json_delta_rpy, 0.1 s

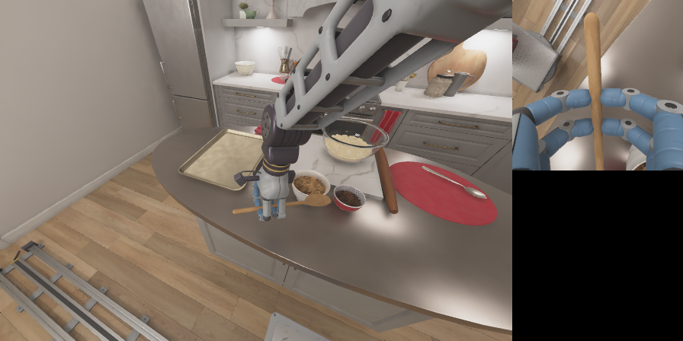R 516 311 164, -8 10 -99, 80 60 -1, 7, tips 18 -13 129, 18 10 129, -18 10 129, -18 -12 130. Base. Head 23 41. Camera 244 223 559, 69 29 -66, 39 -92 0

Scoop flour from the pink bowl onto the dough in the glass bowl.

{"arm": {"position": {"x": -1.2, "y": 13.9, "z": 2.0}, "rotation": {"roll": 1.0, "pitch": 1.4, "yaw": 3.6}, "grip": 0.00}}
